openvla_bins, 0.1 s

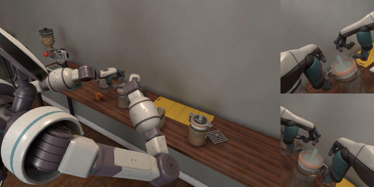R -46 -39 1352, -4 43 90, 22 -88 43, 29, tips 21 24 133, 24 93 135, 9 54 93. L -143 -73 1402, 47 59 66, -63 75 -21, 28, tips 20 -24 133, 24 -92 135, 9 -54 93. Base. Camera 834, 2 -85 -53

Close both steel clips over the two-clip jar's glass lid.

132 129 128 128 128 128 61 128 128 128 128 128 128 128 128 128 125 127 131 128 128 128 61 128 128 128 128 128 128 128 128 128 128 128 128
